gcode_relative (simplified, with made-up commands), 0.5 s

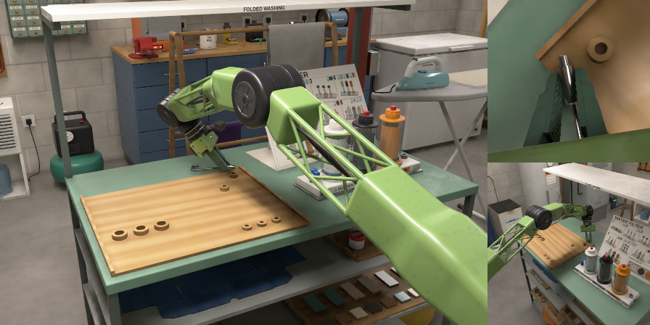R 1035 223 13, -22 -58 -79, -93 36 0, 17. Base. Camera -298 522 592, 90 -23 -38, -25 -97 0

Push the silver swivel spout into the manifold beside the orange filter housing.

G91 G1 X-17.3 Y6.7 Z27.4 A11.9 B-4.5 C-4.0 S0.0
